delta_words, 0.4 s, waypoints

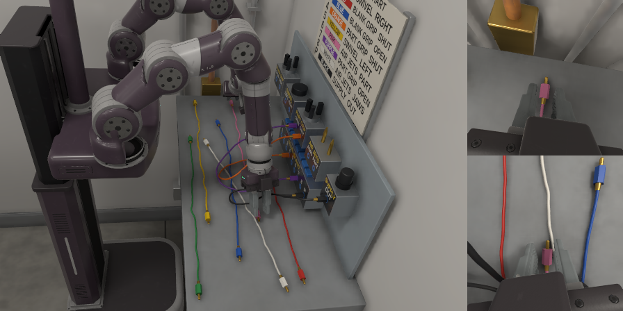R 156 847 753, 12 92 -37, -94 -1 -35, 26. L 74 836 1317, -8 74 66, 99 0 12, 24. Base. Camera 888, 6 65 76, 100 -9 0

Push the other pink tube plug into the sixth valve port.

R right 2 up 3 near 7 tipnear 12 tipright 4 L right 1 tipaway 0 B500500500
